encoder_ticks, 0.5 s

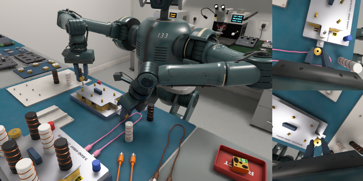R joints 107 39 -94 109 -75 93 -151, 416 -137 80, 0 -1 -100, 64 -77 0, 23. L joints 103 52 -104 113 -69 61 145, 419 122 19, 0 -45 -90, -100 0 1, 24. Torso joints 273. Base. Camera 823 506 430, -67 -56 -49, -65 76 3
3267,2493,979,3283,1191,3103,335,23,3219,2640,860,3333,1262,2741,3697,24,273,0,0,2048

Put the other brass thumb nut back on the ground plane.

3267,2493,979,3283,1191,3103,335,0,3240,2641,876,3331,1283,2767,3702,0,273,0,0,2048
